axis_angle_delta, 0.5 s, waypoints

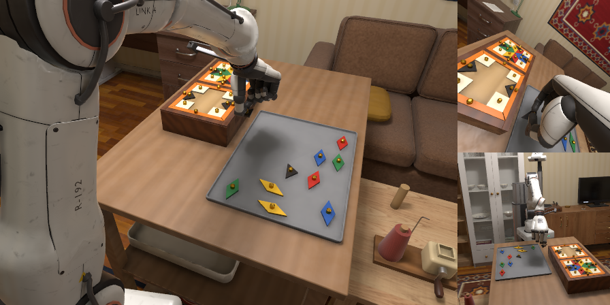R 673 -185 111, -1 0 -100, 92 -39 -1, 0, tips 25 51 155, 26 78 157, 9 62 100, -14 58 89, -30 56 80. Base. Camera -87 -218 578, 77 8 -63, 13 -99 3

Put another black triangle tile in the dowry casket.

position: 10.8 7.5 1.8; rotation: -0.02 -0.01 -1.00 32.2; thumb: 0.0 0.2 -0.1; index: 0.0 -0.2 -0.1; middle: 0.0 0.0 0.0; ring: 0.0 0.0 0.0; little: 0.0 0.0 0.0
base: 0.0 0.0 0.0
